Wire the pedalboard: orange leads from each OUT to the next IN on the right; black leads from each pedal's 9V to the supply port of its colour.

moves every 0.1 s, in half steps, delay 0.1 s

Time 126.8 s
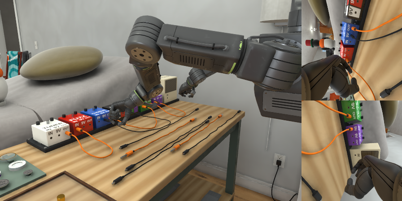C514 R555577563535577553417500555007t514525590i515554591m505536562r492533556l482533550e627511538 L469578448465576446584500446007t515475590i515446591m506463562r492466555l482467550e502500396

hold
R500498498
R498498498
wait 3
L500498498 B499500500
B490500500
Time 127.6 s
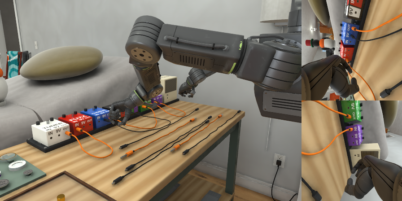C514 R554577563535577553417500555007t514525590i515554591m505536562r492533556l482533550e627511538 L469578448465576446584500446007t515475590i515446591m506463562r492466555l482467550e502500396

B477500499
L504496494 B466500499
B467500499
B478500500
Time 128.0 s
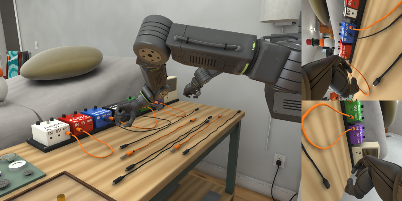C514 R563577557535577553417500555007t514525590i515554591m505536562r492533556l482533550e634511533 L477577443465576446584500446007t515475590i515446591m506463562r492466555l482467550e509500391

hold
hold
R492506503500500498500
hold
